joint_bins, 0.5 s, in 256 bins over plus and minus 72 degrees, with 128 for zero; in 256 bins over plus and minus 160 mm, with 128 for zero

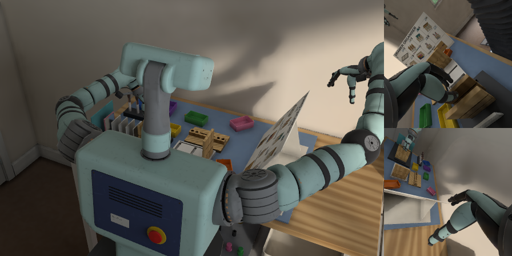R joints 85 60 -30 52 130 -110 -3, 621 -340 1181, 5 7 -100, 64 77 9, 81, tips 13 -10 103, 18 89 104, 3 90 105. L joints 56 60 -37 71 139 -102 -43, 537 307 930, 0 0 -100, -1 100 0, 21, tips 12 -22 105, 18 -56 105, 4 -56 105. Torso joints 246. Base. Camera -564 -361 1799, 75 34 -58, 42 -91 2

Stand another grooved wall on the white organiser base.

128 128 128 128 128 128 128 255 128 128 128 128 128 128 128 128 128 126 125 128 125 124 130 124 68 128 128 128 128 128 128 128 128 128 128 128 128 128
